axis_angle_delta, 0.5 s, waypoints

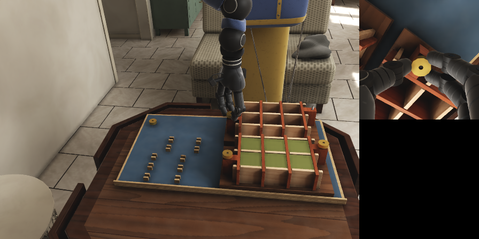R 834 -159 870, 0 0 -100, -86 -50 0, 18, tips 0 -21 177, 15 20 178, -15 20 178. Camera 1769 -151 1493, -81 -16 -57, -14 99 -8

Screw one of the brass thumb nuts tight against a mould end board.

position: -0.1 -0.2 -0.1; rotation: 0.00 -0.01 -1.00 57.5; gripper: 0.4; thumb: 0.0 0.4 -0.1; index: 0.0 -0.1 0.0; middle: 0.0 -0.3 -0.1
